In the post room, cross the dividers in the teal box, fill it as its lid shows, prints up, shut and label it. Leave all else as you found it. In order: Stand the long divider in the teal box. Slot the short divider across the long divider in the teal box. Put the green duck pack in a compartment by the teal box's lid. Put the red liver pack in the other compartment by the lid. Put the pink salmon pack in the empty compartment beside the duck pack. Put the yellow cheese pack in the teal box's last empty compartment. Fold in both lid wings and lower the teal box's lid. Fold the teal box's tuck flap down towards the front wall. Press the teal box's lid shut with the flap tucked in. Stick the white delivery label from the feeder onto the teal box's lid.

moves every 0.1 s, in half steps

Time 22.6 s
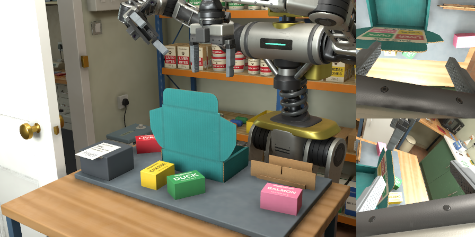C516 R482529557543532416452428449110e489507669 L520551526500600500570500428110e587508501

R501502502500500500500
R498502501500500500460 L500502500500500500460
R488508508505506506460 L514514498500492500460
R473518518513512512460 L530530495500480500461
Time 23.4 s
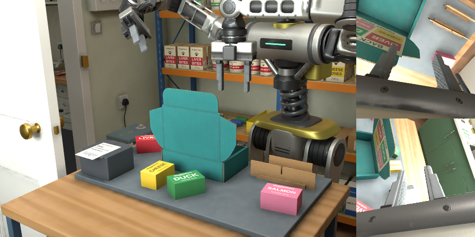C516 R468536571516553417454430446030e497503678 L537564524500600500594500465060e602511492

R438518615519536518500e574478558 L597582474502414499500
R448518620516534512500e577484555 L587590466502418499500
R462526621511532506500e579492554 L579596460500418500500
R478536620506530500500e577498549 L577596457500418500500
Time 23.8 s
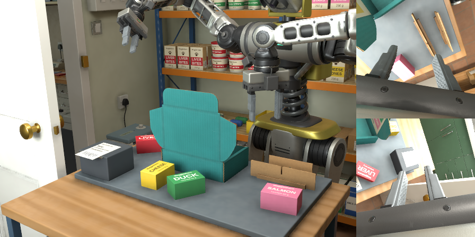C516 R457540596490562422448430451030e513500690 L556583516500600500596500527060e621518485

R496548605502526493500e568508544 L575592461500420500500
R511560583498520486500e551518535 L570584465500422500500
R526574549494510478500e524526524 L557568474500436500500
R536582517493500474500e498530515 L541550483500456497500
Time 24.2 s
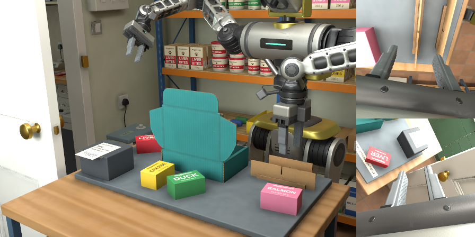C516 R458550613483562423436434460030e524504698 L570600510499600500571500571060e636527484

R545588479492490470500e462536502 L521526490499476498500
R553590448494482466500e435540490 L506510495
R558584426501476465500 L502500499500498500500
R557578416506472468500 L500500500
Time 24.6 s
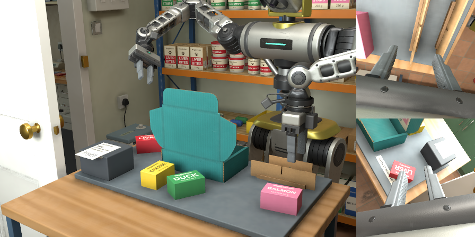C516 R470571604509560420426451455030e512513696 L574605508500600500559500581060e639529484

R550566417510472472500
R545556424513474475500
R542550429516476478500
R537548436517480483500
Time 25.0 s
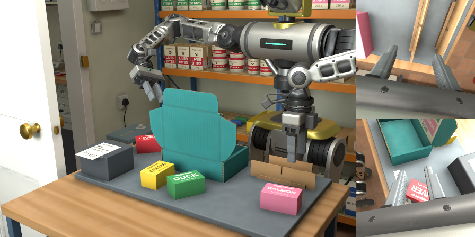C516 R479583589533562429428468438030e494535687 L574605508500600500559500581060e639529484

R532546440518484487500e462656435
R536546437521484487500e466620415
R543550431525482489500
R544552432526484490500
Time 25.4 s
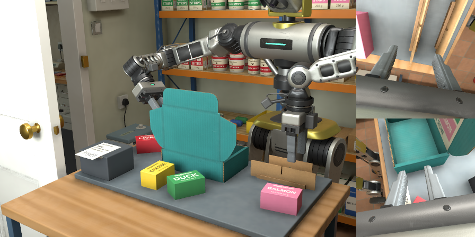C516 R488595574551567446436488424030e486564670 L574605508500600500559500581060e639529484

R535542446522488492500
R525528465514492495500
R512514484
hold
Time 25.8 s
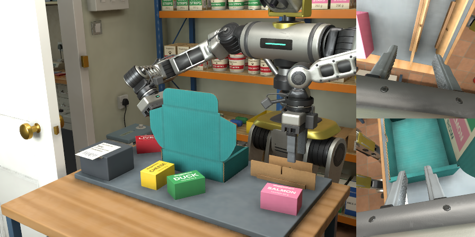C516 R493602565557571458441500420030e483571657 L574605508500600500559500581060e639529484

R500500500500500500500
hold
hold
L500516500500500500460
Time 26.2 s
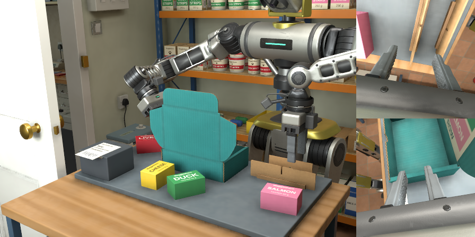C516 R493602565557571458441500420030e483571657 L574605508500600500559500581060e639529484

L499534498
L497546500
L498548501
L501542502e489510496
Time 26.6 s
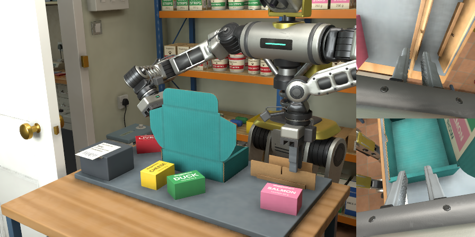C516 R493602565557571458441500420030e483571657 L573615508500600500559500581020e636533483

L500532500
L500520500
L500510500
hold
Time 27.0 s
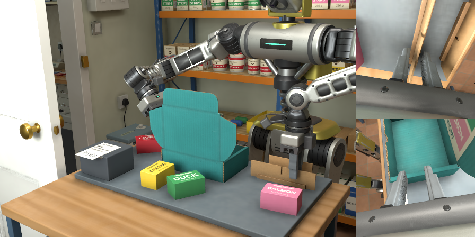C516 R493601565557571458441500420030e483571657 L573619508500600500559500581020e634534483

hold
L500500500500500500480
hold
hold
hold
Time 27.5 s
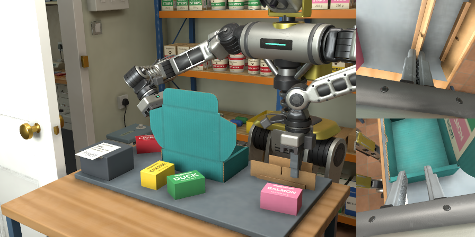C516 R493602565557571458441500420030e483571657 L573619508500600500559500581002e634534483

hold
hold
L500480500
L498454501
L488430505
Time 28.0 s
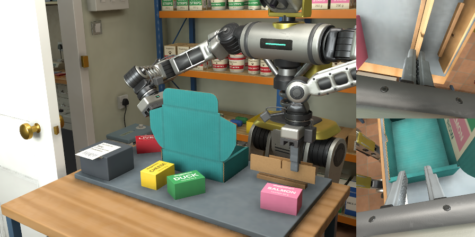C516 R493601565557571458441500420030e483571657 L573612508500600500559500581002e636532483

L474418512
L444428533e439458500
L417450554e394458503
L404476573
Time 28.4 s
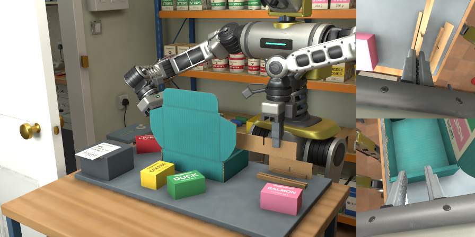C516 R493602565557571458441500420030e483571657 L559599517500600500559500581002e624524484

L406496584
L404502581
L396502572
L396504564e388504548
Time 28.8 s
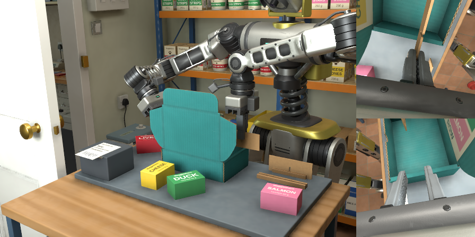C516 R493602565557571458441500420030e483571657 L538599534501600500559500581002e596523490

L404506557e403508550
L426508540e430510542
L450510525
L475508508
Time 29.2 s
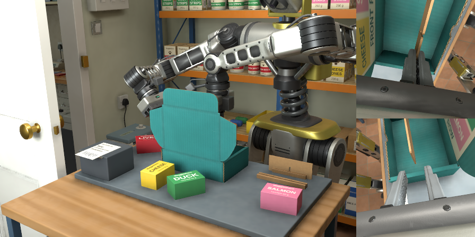C516 R493602565557571458441500420030e483571657 L524601542500600500559500581002e580525499

hold
L499500498
L500500500
R502502499500500500492 L499502498
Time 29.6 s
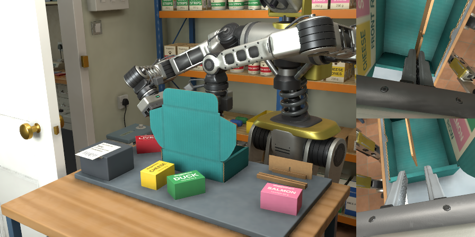C516 R493601565557571458441500420030e483571657 L524601542500600500559500581002e579525500

R505514485 L498516491
R512526471 L494532487
R521536466 L495544488
R530542471 L499550496
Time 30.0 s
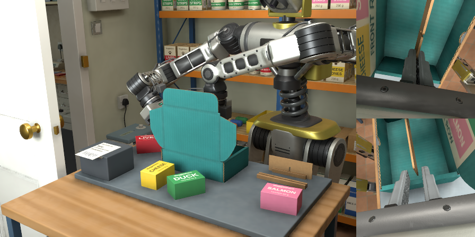C516 R497608559557571458441500419022e484574652 L523608540500600500559500581002e578529500

R536544474 L500550500
R534542475 L500546500
R527536479 L500536500
R521526484 L500526500
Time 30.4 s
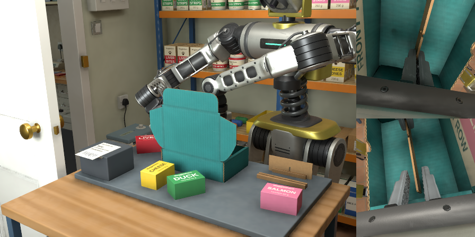C516 R503616555557571458441500419022e486579648 L523617540500600500559500581002e577534500

R513516491
R507508496 L500504500
hold
hold
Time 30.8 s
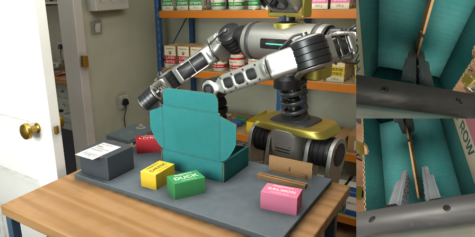C516 R505617554557571458441500419022e486581648 L523618540500600500559500581002e577535500

R500500500500500500478
hold
hold
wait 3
L500500500500500500522
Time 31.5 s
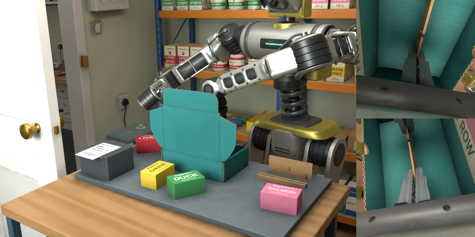C516 R505617554557571458441500419002e486581648 L523618540500600500559500581002e577535500

hold
hold
hold
L500490500
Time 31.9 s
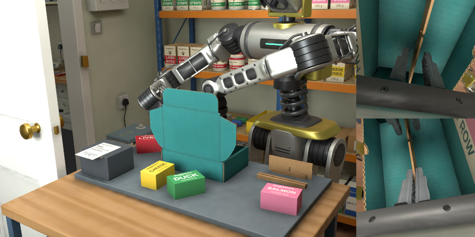C516 R505617554557571458441500419002e486581648 L523618540500600500559500581024e577535500

L500468500
L510454496
L533454492
L562464486500500500526
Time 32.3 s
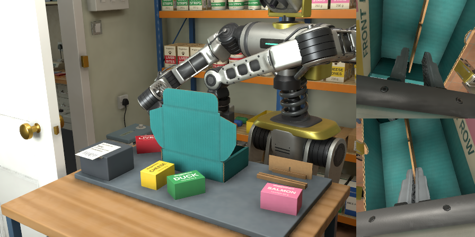C516 R505617554557571458441500419002e486581648 L526610539500600500559500581024e580530498

L592476481
L612488474e587476456
L620498470e599480459
L615500471e605486465
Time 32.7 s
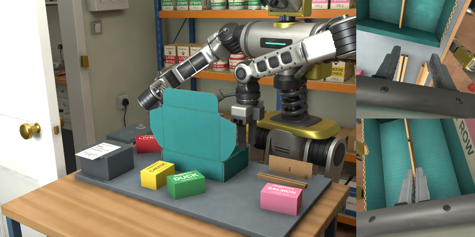C516 R505617554557571458441500420002e486580648 L548606534499600500559501581050e599525489

L609494476
L591490482
L567494489
L540496494
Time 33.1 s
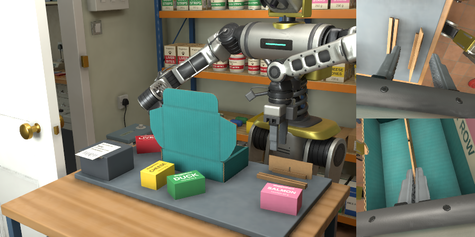C516 R505617554557571458441500419002e486581648 L568605529499600500559500581050e618524484

L516498497
hold
hold
hold
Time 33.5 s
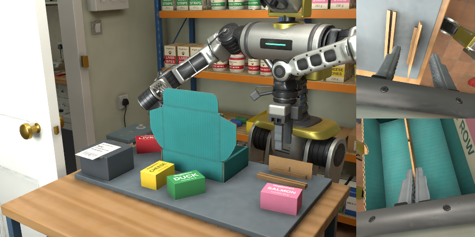C516 R505617554557571458441500419002e486581648 L570605529500600500559500581050e620524484

L500518500500500500470
L502536499
L502546499
L502548499
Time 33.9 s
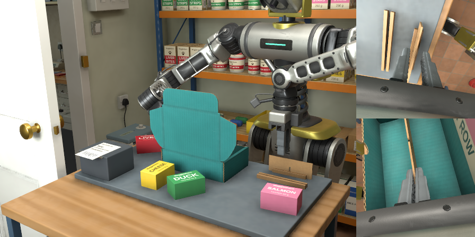C516 R505617554557571458441500419002e486581648 L570611529500600500559500581020e619528483

L500542500e483516499
L500530500e489512499
L499518498e494510500
L500510500
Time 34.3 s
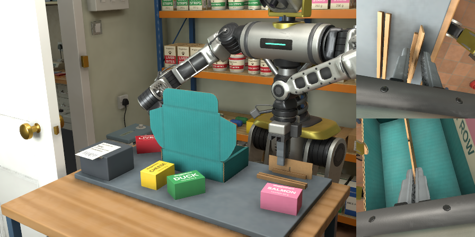C516 R505617554557571458441500420002e486580648 L570618529500600500559500581020e616531483

L500504500
hold
hold
L500500500500500500480
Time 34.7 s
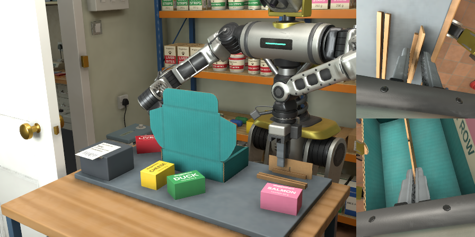C516 R505617554557571458441500420002e486580648 L570619529500600500559500581020e616532483

hold
hold
hold
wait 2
L500480500
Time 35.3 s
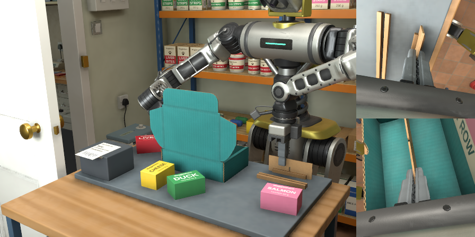C516 R505617554557571458441500419002e486580648 L570619529500600500559500581002e616532483

L497462503500504500500
L480458517500522500500
L459460533500544500500
L439456548499564498500
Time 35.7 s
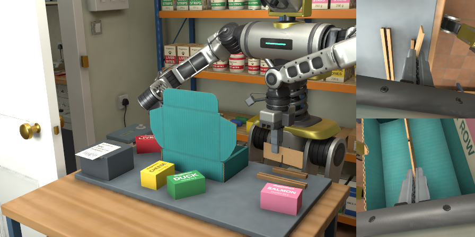C516 R505617554557571458441500419002e486580648 L566610532500600500572500570002e612527484

L425452557500576500500
L420454557502580499500e410472536
L417456548502580499500e419474541
L417466535501576502500
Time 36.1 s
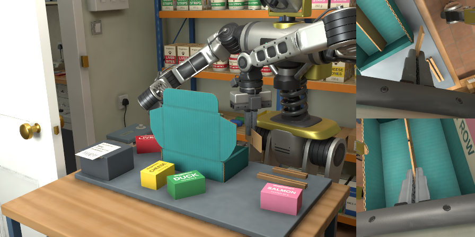C516 R505617554557571458441500419002e486580648 L549600544501600500598499519002e593521492

L419478523501570502500
L421488516501566502500
L421496516500566500500
L421506521498564501500
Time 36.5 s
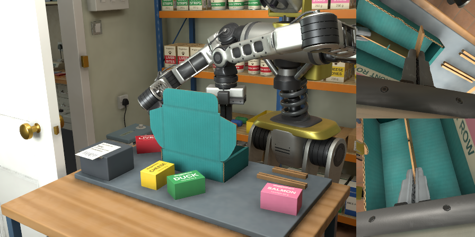C516 R505617554557571458441500419002e486581648 L530597549501600500593499463002e581523499

L426514525498558501500
L444520515501540502500
L465524499501522502500
L483518493
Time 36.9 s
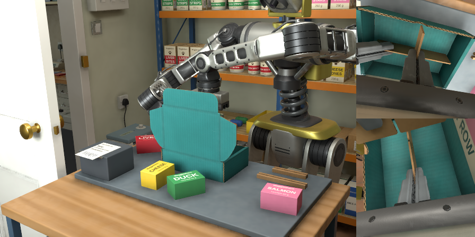C516 R505617554557571458441500419002e486581648 L519602552500600500581500441002e572528506

hold
hold
hold
L498512494
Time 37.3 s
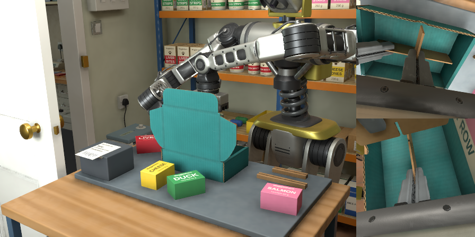C516 R505617554557571458441500419002e486581648 L519602552500600500581500441002e572529506

L496524490
L498528494
L499528498
L500528500
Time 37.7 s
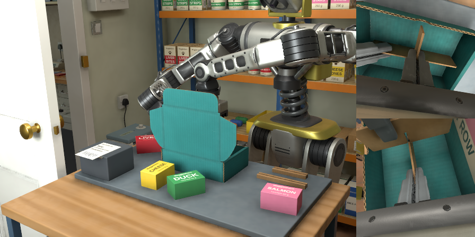C516 R505617554557571458441500419002e486581648 L518608550500600500581500441002e571532506

L500524500
L500514500
hold
hold
hold
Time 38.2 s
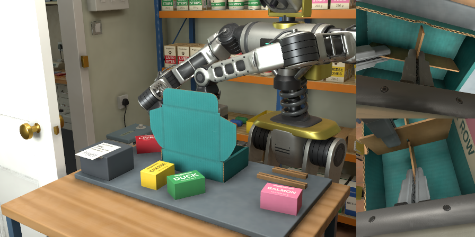C516 R505617554557571458441500419002e486581648 L518611550500600500581500441002e571534506

R500500500500500500516
hold
hold
hold
L500506500
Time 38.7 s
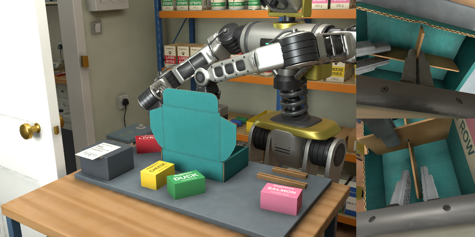C516 R505617554557571458441500419018e486581648 L518611550500600500581500441002e571534506

L500514500
L499522498
L497524500
L498530501
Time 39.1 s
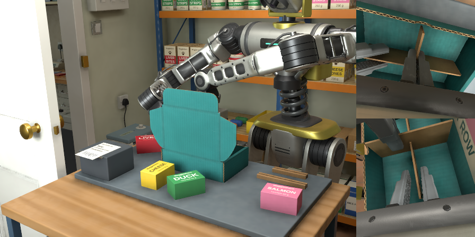C516 R505617554557571458441500419018e486581648 L518615550500600500581500441002e571536506

L498524501
L500516500
hold
L500502500
